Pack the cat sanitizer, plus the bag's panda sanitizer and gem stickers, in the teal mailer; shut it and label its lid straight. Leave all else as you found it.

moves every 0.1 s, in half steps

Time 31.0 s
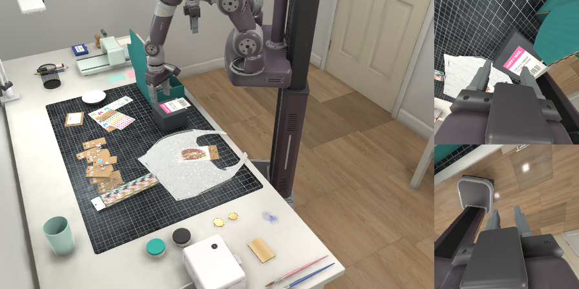C539 R473697715500600500473500596034e505582695 L442716586500600500555500583067e476598584

L394516478501500512500
L395526500502500508500
L399532518503500505500
L400534530503500505500
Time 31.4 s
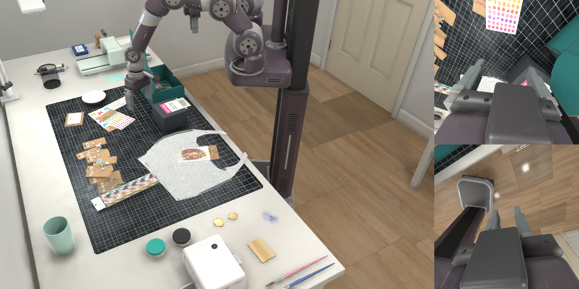C539 R473697715500600500473500596034e505582695 L420721585495600502555501583094e466609583

L402536536503500505500
L404536537503500505500
L408534536503500505500
L424528528503500505500
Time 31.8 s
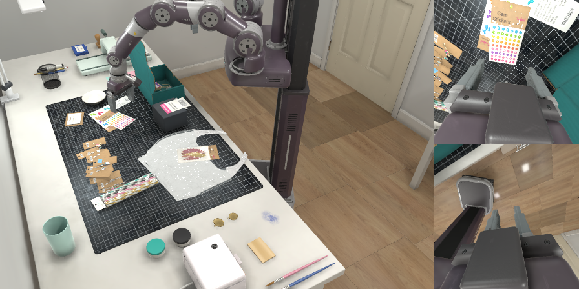C539 R473697715500600500473500596034e505582695 L400728593493600504555500583094e457626586

L445520521503500505500
L472510511503500503500
hold
hold
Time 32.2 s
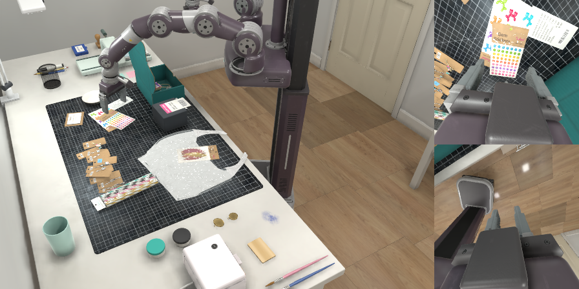C539 R473697715500600500473500596034e505582695 L393731596492600506555500583094e454634588

hold
L495522503
L489546507500498500500
L488562509
